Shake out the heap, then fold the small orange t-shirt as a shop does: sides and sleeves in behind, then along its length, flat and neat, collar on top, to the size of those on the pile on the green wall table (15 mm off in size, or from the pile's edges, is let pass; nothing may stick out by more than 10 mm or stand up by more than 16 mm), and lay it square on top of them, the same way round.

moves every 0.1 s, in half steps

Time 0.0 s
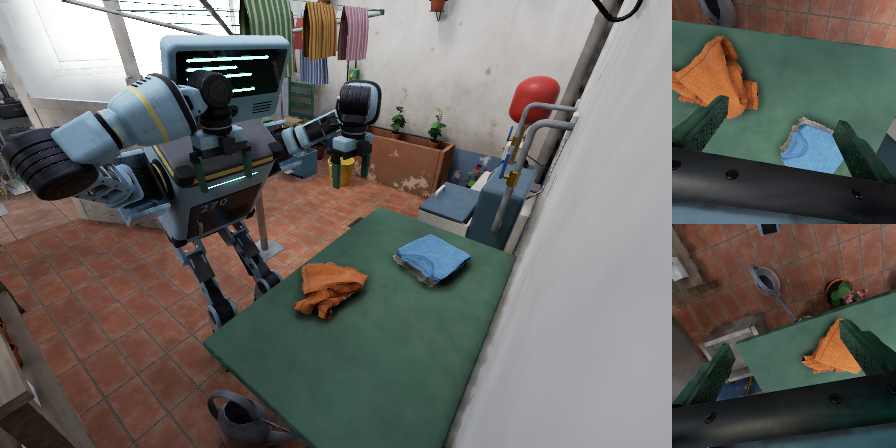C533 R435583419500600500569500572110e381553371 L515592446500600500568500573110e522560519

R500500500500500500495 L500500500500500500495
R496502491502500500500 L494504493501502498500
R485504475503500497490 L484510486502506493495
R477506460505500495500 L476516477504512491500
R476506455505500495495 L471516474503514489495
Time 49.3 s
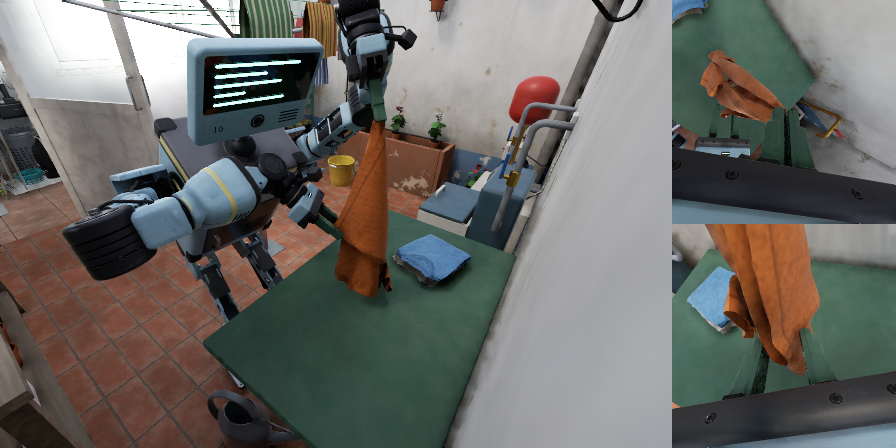C533 R507602396578562488485500401033e415573345 L524537396522587455497455411003e524545473

hold
hold
R500500500500500500483
hold
hold
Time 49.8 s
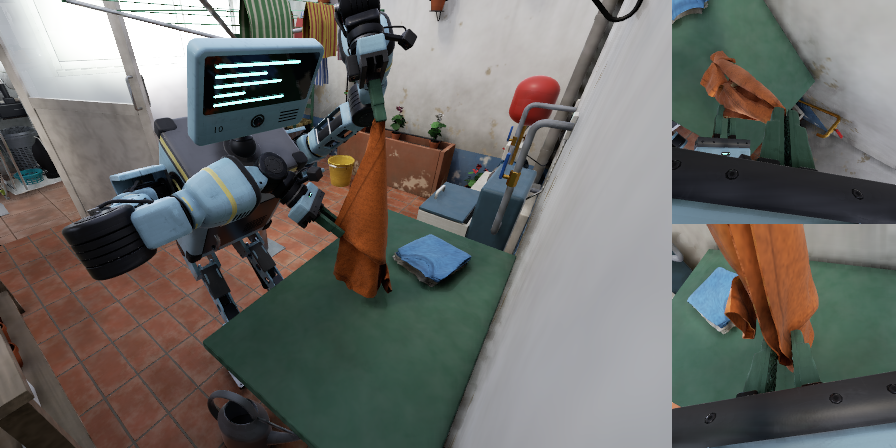C533 R507602396578562488485500401016e415573345 L525537396522587455497455411003e524545473

hold
R500500500500500500492
R500500500500500500492
R500500500500500500495
hold
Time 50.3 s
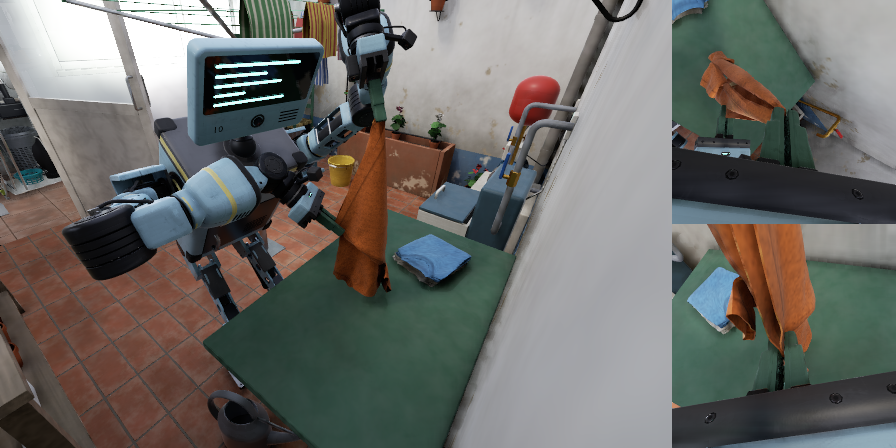C533 R507602396578562488485500401004e415573345 L525537396522587455497455411003e524545473

hold
hold
hold
hold
hold
hold
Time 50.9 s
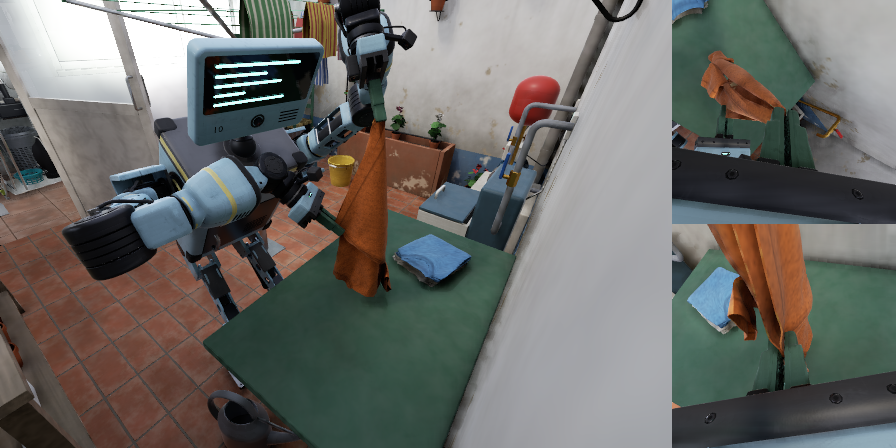C533 R507602396578562488485500401004e415573345 L525537396522587455497455411003e524545473

hold
R500500498
R496498493496500501500 L500500502501506496500
R490494486492498502500e485488498 L500502502502512491500
R489490482488496501500e481486497 L502504501503516489500
R489488480488496503500e481486497 L502504501505516486500
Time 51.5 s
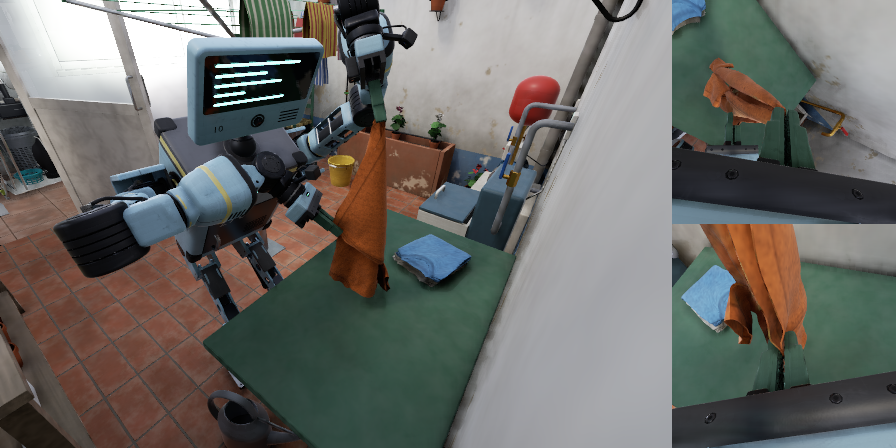C533 R506601393577562486487495401004e412571344 L525538396523586454487456411003e525545474

R489490480488496503500 L502502501505516486500
R489488480488496503500 L501502504503518489500
R487488481488496503500 L501504504505518488500
R489486480488496503500 L503502503505518486500
R488486478489496505500 L500502502504520484500
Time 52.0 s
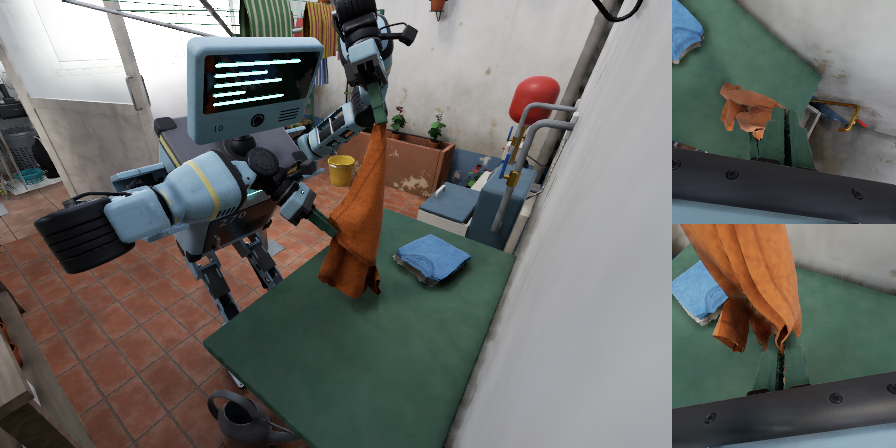C533 R502597388576563483491484402004e407569343 L525538397526585454468463413003e526545475

R488486478487496505500 L501504504504520484500
R489486480487494505500 L503504503506520484500
R489484480486494503500 L503502503506520484500
R488482478486494503500 L503502503506520484500
R488484478487494505500 L501504504506520484500
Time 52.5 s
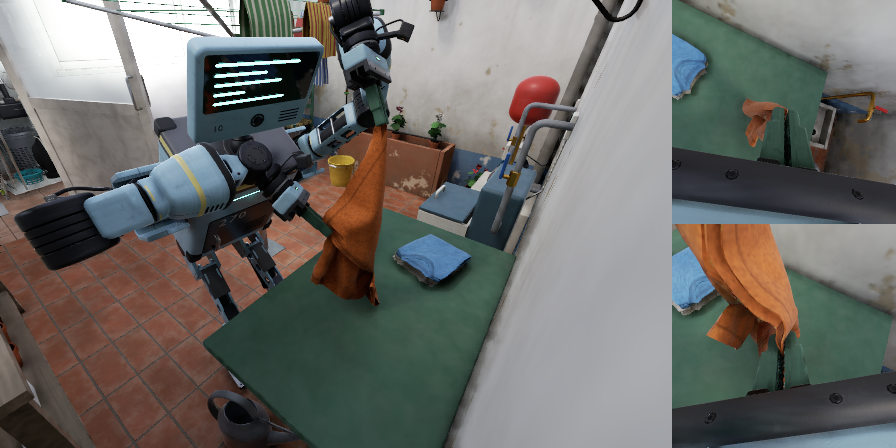C533 R499593383574564479497472404004e402566343 L526539398530583453447474419003e527546476

R490482478487494505500 L501504504508520483500
R490480478487494505500 L503504503508520483500
R491480480485494506500 L503504503508522483500
R491480480485494506500e495506497 L503504503508522483500
R491480480487494505500 L503504503508522483500
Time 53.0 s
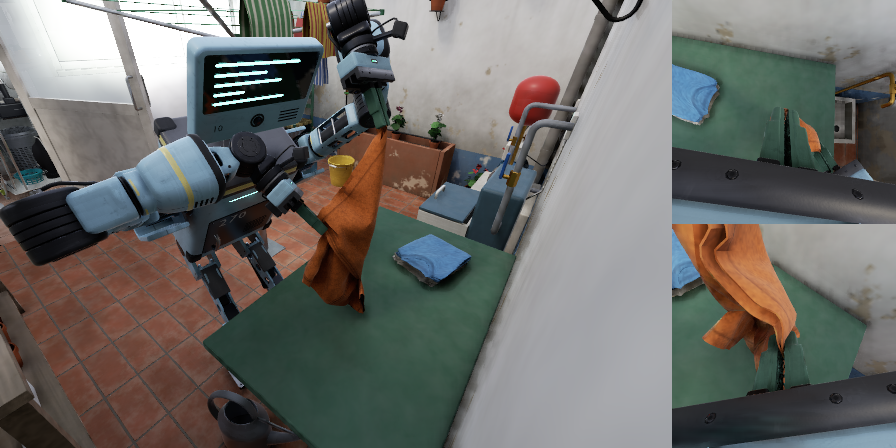C533 R496588377572565475505460409004e399565343 L527540399533582453429489430003e529547478

R493480479487494505500 L501502504510522481500
R493476479485494506500 L501502504510520481500
R491476482486494508500 L503504503510520481500
R493476481487494507500e498500499 L503504503510522483500
R493478481487494507500e503508497 L503504503510522483500
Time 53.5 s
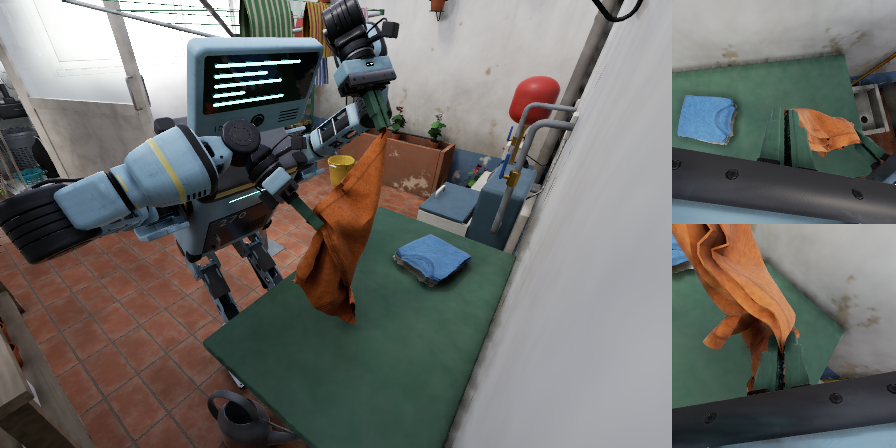C533 R494582372570566472513450415004e397564343 L527541400538580453416508446003e530547479

R495478481487492507500e502504500 L503504503510522483500
R496474483485492506500 L501504504512520481500
R494472485485494506500 L501502504512520481500
R494474485487494507500 L501504504512520482500
R496474485487492507500e505496503 L503504505512520482500
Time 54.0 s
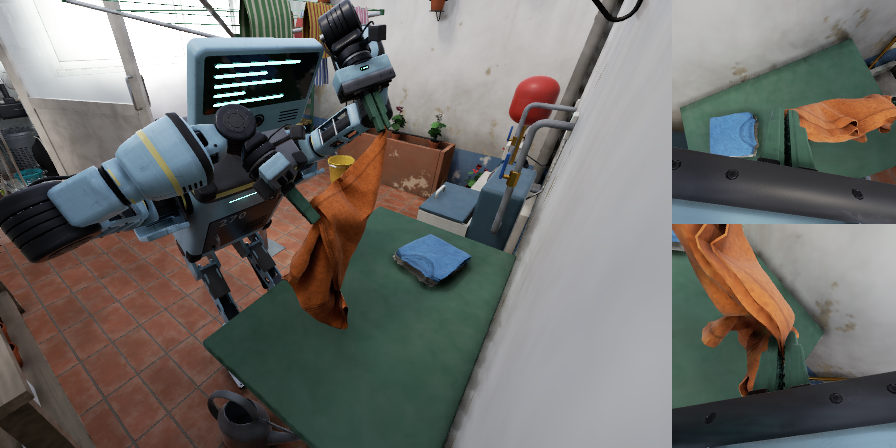C533 R492576367567567468522441422004e396563343 L527542401542578453410527465002e530547480

R498474484487492507500e512506499 L505504505512520482500
R498474484487494507500e511500501 L503504503512520482500
R498472484487494507500 L503506503512520482500
R498470486487494507500 L501504504512520482500
R499470488487494507500 L501502504512520482500
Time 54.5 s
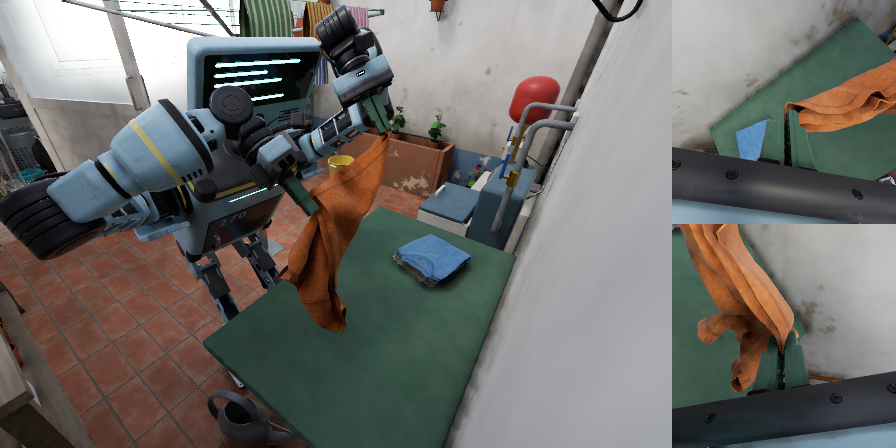C533 R492568363564568465531434431004e398562344 L528544402546576454412545486002e531547482

R499472488488494509500 L503502503512518482500
R499472488490492509500e510494506 L503504503513518484500
R499472488489492507500e517504502 L501504504514518484500
R501474487489494507500 L503504503514516484500
R501472489489494507500 L503504503513516484500
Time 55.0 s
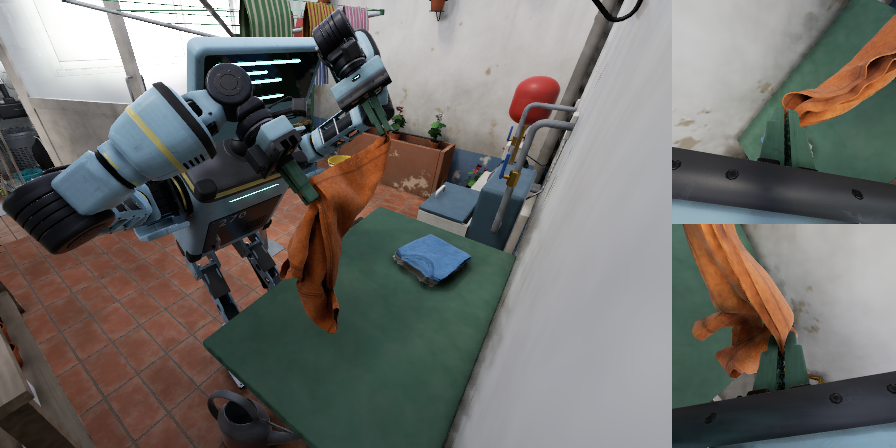C533 R492561359562569462541431440004e401560346 L529544402550574455419559507002e532547483

R502472491489494507500 L503504503513516484500
R502472491489494507500 L501502504513516484500
R502474491490494509500 L501502504513516486500
R502474491492494508500 L503504503513516486500
R502474493491494506500 L503504503513514486500
